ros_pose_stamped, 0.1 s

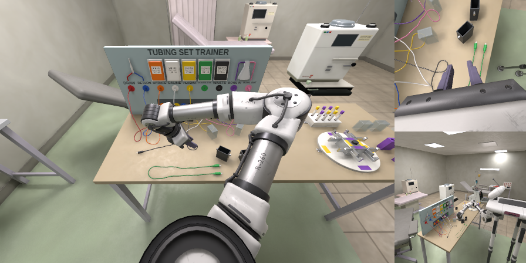R 657 23 154, 22 -53 -82, -90 -42 3, 32. Base. Head 0 45. Camera 251 0 627, 71 0 -71, 0 -100 0
pose: {position: {x: 0.6570, y: 0.0227, z: 0.1537}, orientation: {x: 0.808, y: -0.508, z: 0.245, w: 0.173}}
gripper: {position: 0.0324}
base: {forward: 0.0000, left: 0.0000, turn_left: 0.000}
head: {pan: 0.001, tilt: 0.786}

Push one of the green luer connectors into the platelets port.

pose: {position: {x: 0.6381, y: -0.0272, z: 0.1241}, orientation: {x: 0.743, y: -0.580, z: 0.254, w: 0.218}}
base: {forward: 0.0001, left: -0.0003, turn_left: 0.000}
head: {pan: 0.003, tilt: 0.786}
